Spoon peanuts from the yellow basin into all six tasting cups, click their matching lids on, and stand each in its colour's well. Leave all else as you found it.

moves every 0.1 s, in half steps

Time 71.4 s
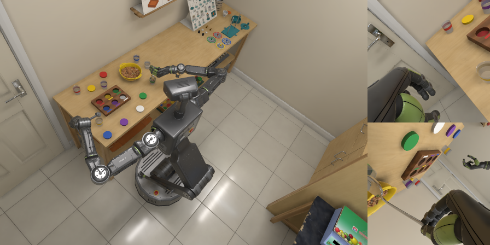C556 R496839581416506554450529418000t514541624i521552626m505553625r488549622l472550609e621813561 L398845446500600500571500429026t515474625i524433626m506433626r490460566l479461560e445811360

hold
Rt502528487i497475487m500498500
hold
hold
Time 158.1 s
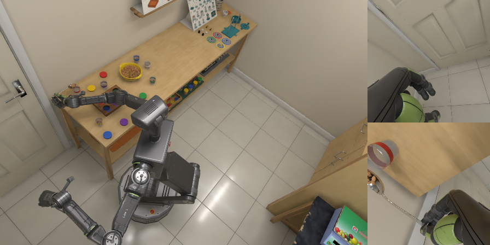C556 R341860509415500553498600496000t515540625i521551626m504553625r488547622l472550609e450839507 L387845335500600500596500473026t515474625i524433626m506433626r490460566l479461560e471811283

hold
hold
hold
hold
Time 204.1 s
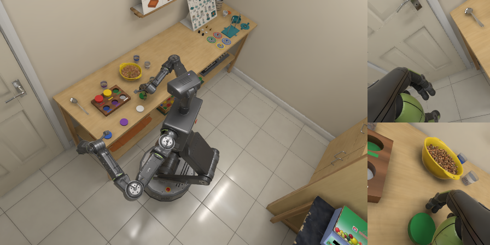C556 R485883550501600500461500592073t515503624i524591626m506591625r490541565l478539559e538823589 L415845407500600500590500457026t515474625i524433626m506433626r490460566l479461560e489812342

R502516500
hold
R502510500
Rt501500500
Rt501506501i499496500m500495501
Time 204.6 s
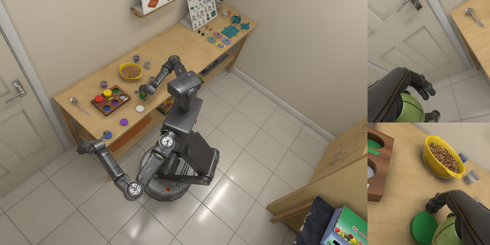C556 R485885550500600500461500592073t514502624i524591626m506591625r490541565l478539559e538823589 L416845407500600500590500457026t515474625i524433626m506433626r490460566l479461560e489812342

R502504500t501506500
R502500500
R502500500i500496500m500495500
R502500500t500505500m500495500
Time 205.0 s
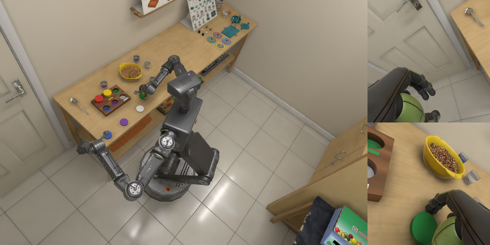C556 R485884550500600500461500592066t515507624i523587626m506589626r490541565l478539559e538823589 L415845407500600500590500457026t515474625i524433626m506433626r490460566l479461560e489812342

Rt500505501i500496500m500495500
Rt500505500i500496500m500495500
Ri500496500m500495500
R501496504i500496500m500495500
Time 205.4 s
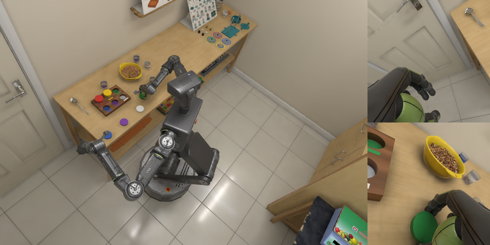C556 R485884550500600500461500592057t515510624i523581626m506582625r490541565l478539559e538823589 L415845407500600500590500457026t515474625i524433626m506433626r490460566l479461560e489812342

R508480515504502503500t501500500i500495500m500495500
R516460528510506503500t501505500i500498499m500498499
R530448548516510504500t501519498i500493499m500493498r500500498l501500499
R541446568522516505500t502533494i499488498m500488497r500500497l501500497
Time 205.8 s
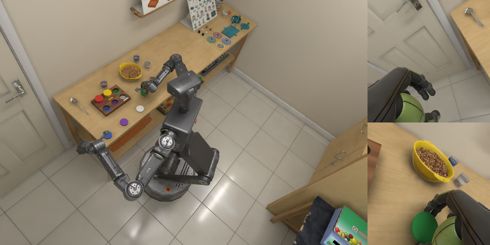C556 R488878556499600507465493593053t515511624i524580625m506580625r490541565l478539559e542821591 L415845407500600500590500457026t515474625i524433626m506433626r490460566l479461560e489812342

R546444579523518507500t502534492i499484497m500485496e562472516
R546446579525518507500t502534492i498482497m500483496r500500497e563470514
R546446579525516507500r500500497l500500498e561460510 Le500500500
R544448576524516505500l500501498e562452504
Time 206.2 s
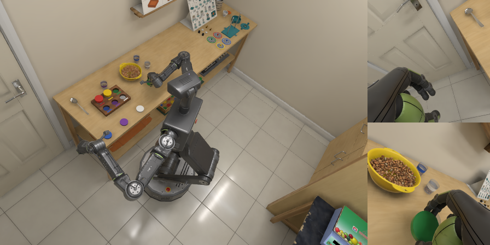C556 R497866574495597525478474594051t515514624i524579625m506580625r490541561l479539556e556814594 L415845407500600500590500457026t515474625i524433626m506433626r490460566l479461560e489811342

R538454566522514505500r500500497l501501498e550454501
R528466550518512504500l500501498e534466499
R514482528510508503500r500501497l500501498
R505494509
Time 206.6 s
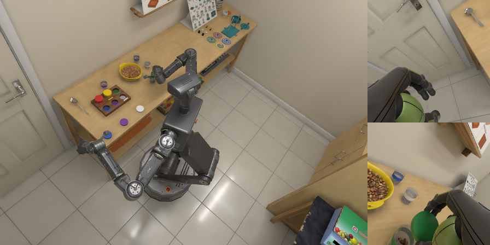C556 R503858586494593537487463592051t514513624i524579625m506579625r490541558l479541553e565807594 L416845407500600500590500457026t515474625i524433626m506433626r490460566l479461560e489812342

Rl500501498
Rr499501499
hold
hold
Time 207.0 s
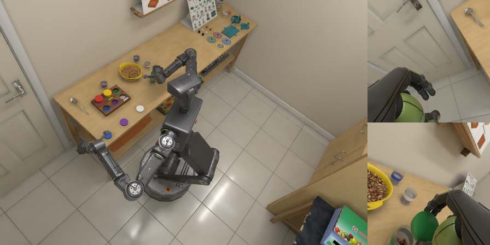C556 R503858586495593537487462592051t514513624i524579625m506579625r490542557l478542551e565807594 L415845407500600500590500457026t515474625i524433626m506433626r490460566l479461560e489812342

R494522497
R487542494
R487546494
R492538497
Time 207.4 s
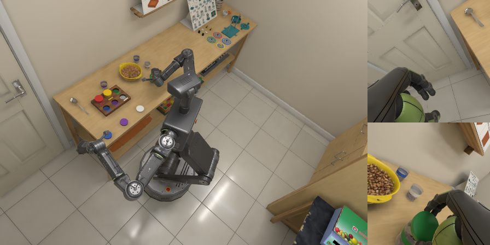C556 R501866585495593537487462592051t514513624i524579625m506579625r490542557l478542551e560808594 L415845407500600500590500457026t515474625i524433626m506433626r490460566l479461560e489812342

R498526502
R501516504
R501508508
R500502514
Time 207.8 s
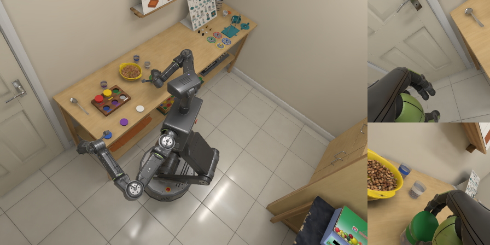C556 R500870586495593537487463592051t514513624i524579625m506579625r490542557l478542551e559810594 L416845407500600500590500457026t515474625i524433626m506433626r490460566l479461560e489812342

R500500514494500499500
R501500510486500498500
R499500508476500497500
R501502508470500496500t504534491r500501499
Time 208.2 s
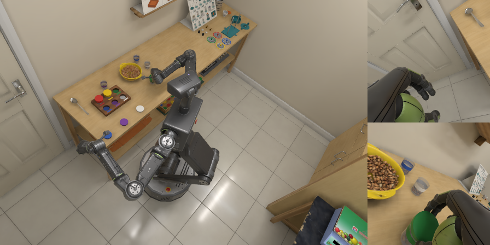C556 R500871588497596528487472595051t514513624i524579625m506579625r490542557l478542551e564810594 L415845407500600500590500457026t515474625i524433626m506433626r490460566l479461560e489812342

R501502508468500496500
R499504508470498496500
R499504506474498497500
R499502504478500499500
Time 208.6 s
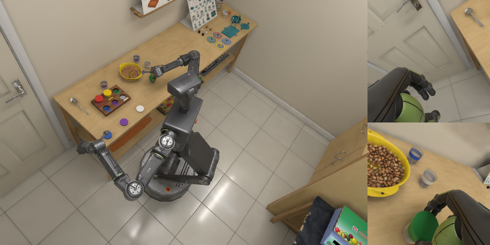C556 R500872589500600504486496599051t515514624i524579625m506579625r490543556l478542551e572810594 L416845407500600500590500457026t515474625i524433626m506433626r490460566l479461560e489812342

R500506500486500500500
R503510496
R502514498
R502518498
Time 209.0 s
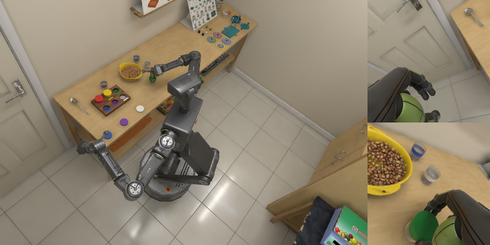C556 R500873588499600500486500599051t515514624i524579625m506579625r490543556l478542551e574811594 L416845407500600500590500457026t515474625i524433626m506433626r490460566l479461560e489812342

R502524500
R502530500
hold
hold
